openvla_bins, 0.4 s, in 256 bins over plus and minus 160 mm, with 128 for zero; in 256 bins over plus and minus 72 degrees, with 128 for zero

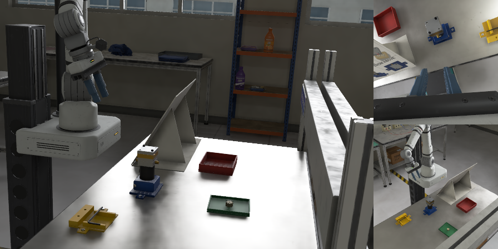R -258 -86 1323, 33 89 32, -42 44 -79, 30. Base. Camera 1349, 5 -97 -25

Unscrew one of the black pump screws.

196 153 134 126 120 148 70 128 128 128
